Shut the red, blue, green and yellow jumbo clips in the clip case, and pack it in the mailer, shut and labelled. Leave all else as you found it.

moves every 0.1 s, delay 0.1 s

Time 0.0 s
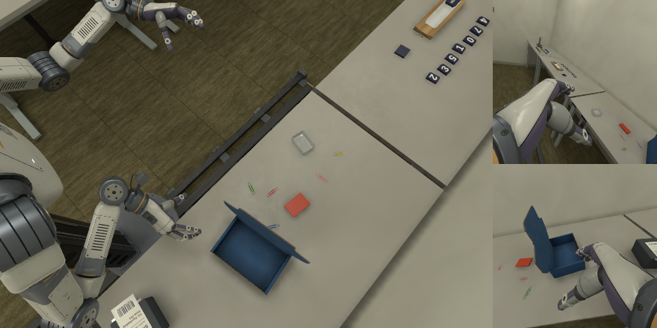C570 R459708283564572527539500408096t515488623i521606624m504606625r487607622l472604602e394693218 L454671415557548433419519444096t515512623i521394624m504394625r487393622l472396602e342684392

hold
B501500499
B502500495
B504500489
B507500483
B509500478
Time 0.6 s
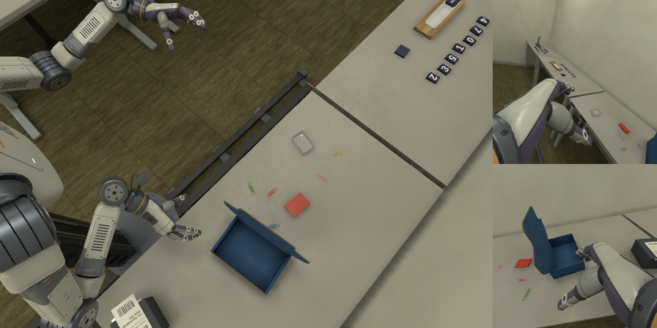C570 R460708282564572526538500407096t515488623i521606624m504606625r487607622l472604602e393693218 L456671414556548432418519445096t515512623i521394624m504394625r487393622l472396602e344684392

B512501473
B515501468
B518501463
B520502458
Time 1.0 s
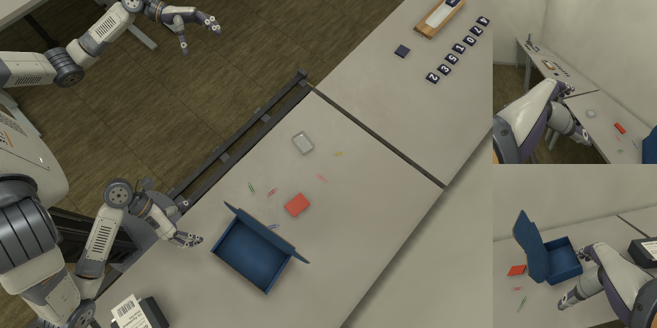C570 R462708277566572521530500405096t515488623i521606624m504606625r487607622l472604602e391693219 L469671409551548428414519452096t515512623i521394624m504394625r487393622l472396602e356684396

B523504452
B527505448
B530506444
B533508441
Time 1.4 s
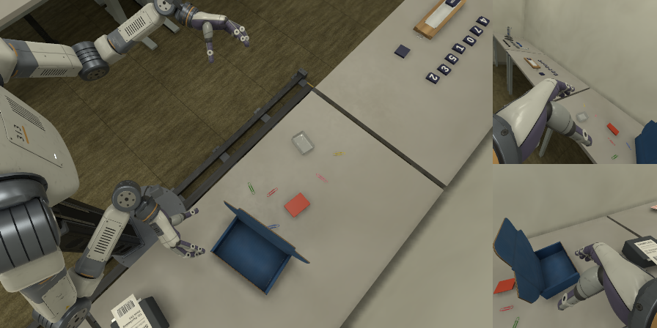C570 R466708270568572512517500401096t515488623i521606624m504606625r487607622l472604602e387693222 L491671399540548422408519464096t515512623i521394624m504394625r487393622l472396602e377684403

B537511435
B540514433
B543517429
B545521426
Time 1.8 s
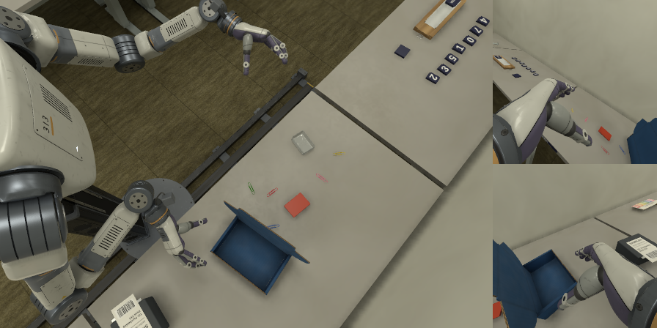C570 R470708263569572499498500400096t515488623i521606624m504606625r487607622l472604602e384693230 L518671385525548416403519482096t515512623i521394624m504394625r487393622l472396602e408684410

B546525423
B548529421
B549533419
B549539416
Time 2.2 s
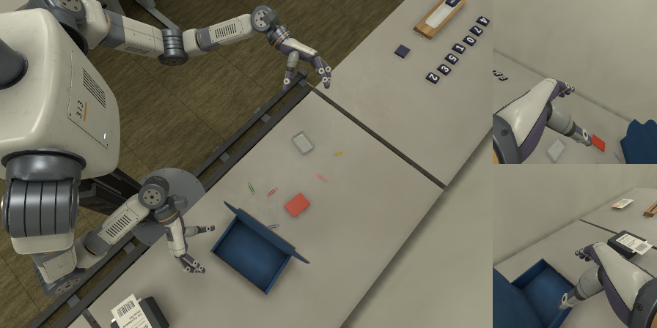C570 R472708258567572483476500403096t515488623i521606624m504606625r487607622l472604602e381693246 L547671367505548412402519504096t515512623i521394624m504394625r487393622l472396602e445684416

B548543415
B547546415
B545551412
B542555412
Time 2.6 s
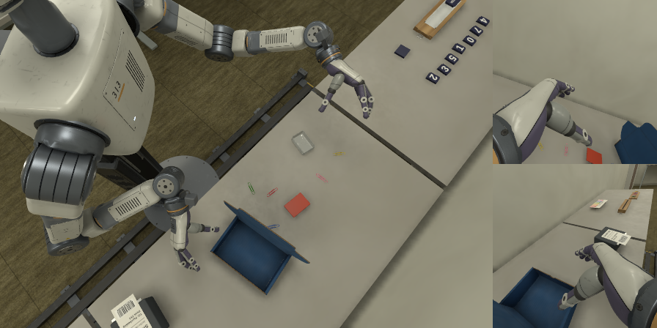C570 R472708260560572465449500414096t515488623i521606624m504606625r487607622l472604602e380693278 L574671343480548414407519532096t515512623i521394624m504394625r487393622l472396602e494684419

B539558412
B535560412
B530561412
B525562412
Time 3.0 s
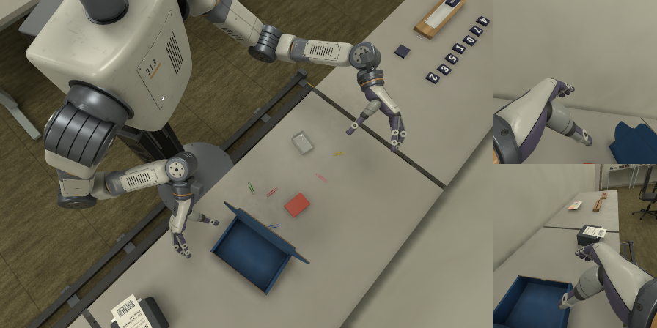C570 R468708267550572452431500427096t515488623i521606624m504606625r487607622l472604602e382693301 L586671325461548421417519552096t515512623i521394624m504394625r487393622l472396602e521684418

B520560415
B516559417
B512557419
B508555420
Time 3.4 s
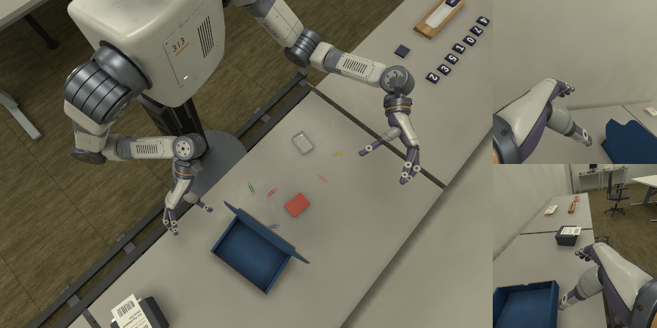C570 R460708281536572441415500447096t515488623i521606624m504606625r487607622l472604602e385693336 L589671307442548434433519572096t515512623i521394624m504394625r487393622l472396602e549684413

B504553423
B501550425
B498545429
B496541431
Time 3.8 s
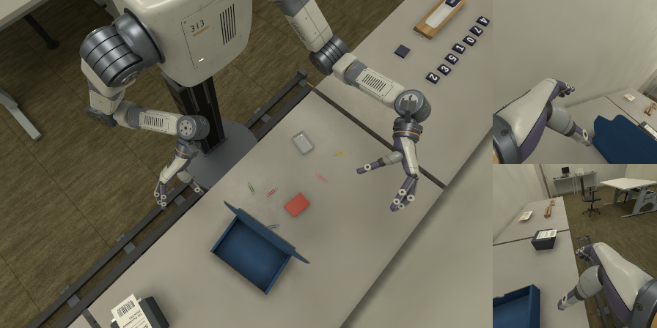C570 R451708297522572434405500468096t515488623i521606624m504606625r487607622l472604602e391693368 L583671293429548448451519585096t515512623i521394624m504394625r487393622l472396602e568684405

B495537436
B493533440
B492529445
B493526448
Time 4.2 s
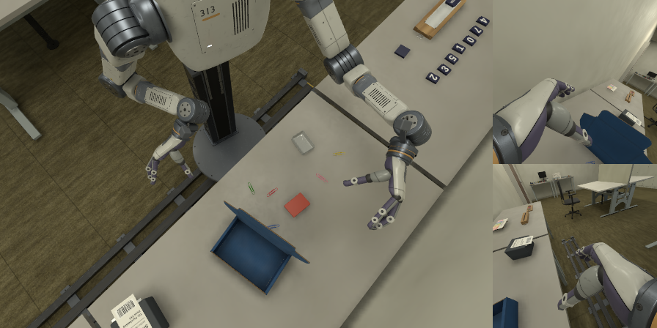C570 R442708313509572431401500487096t515488623i521606624m504606625r487607622l472604602e397693394 L570671283420548463468519593096t515512623i521394624m504394625r487393622l472396602e578684397

B493522453
B492519457
B493516462
B494513467
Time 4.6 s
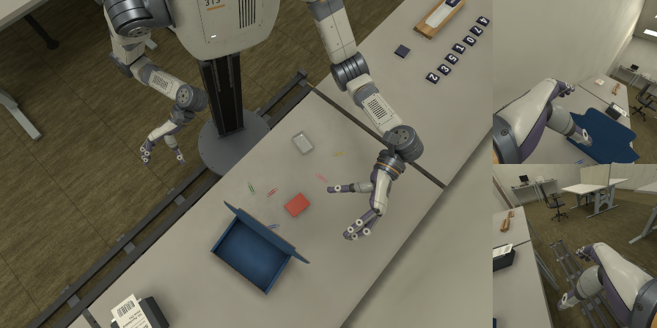C570 R435708327499572431400500502096t515488623i521606624m504606625r487607622l472604602e402693413 L557671279416548475482519597096t515512623i521394624m504394625r487393622l472396602e581684390

B495510473
B496508478
B497506484
B498503489
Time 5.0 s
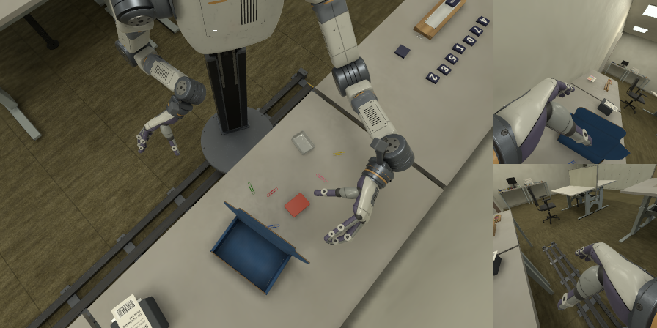C570 R430708335493572431401500510096t515488623i521606624m504606625r487607622l472604602e405693424 L548671277414548482490519598096t515512623i521394624m504394625r487393622l472396602e582684385

B499501494
hold
hold
hold
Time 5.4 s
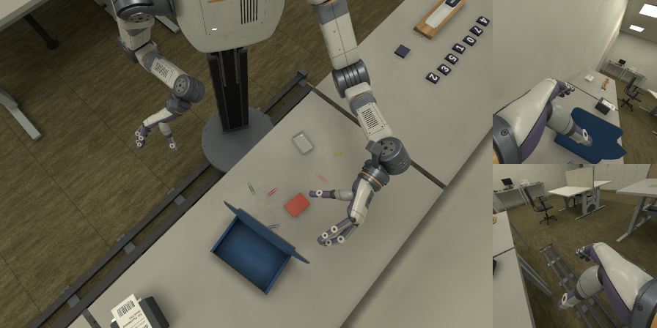C570 R429708337491572431401500512096t515488623i521606624m504606625r487607622l472604602e405693426 L545671276414548484492519598096t515512623i521394624m504394625r487393622l472396602e581684384

hold
hold
hold
hold
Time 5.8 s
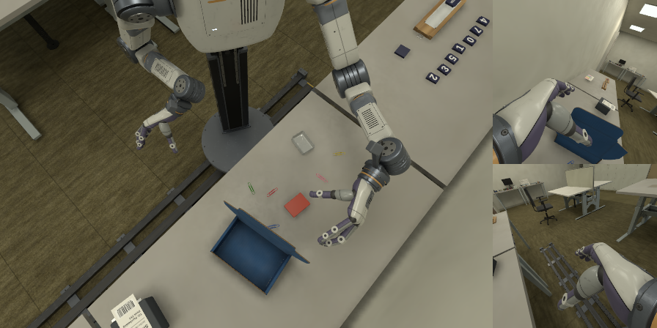C570 R429708337491572431401500512096t515488623i521606624m504606625r487607622l472604602e405693426 L546671276414548484492519598096t515512623i521394624m504394625r487393622l472396602e581684384

hold
R500503500 L500503500
R500510500e500509500 L500510500e500509500
R500518500e500518500 L500518500e500518500
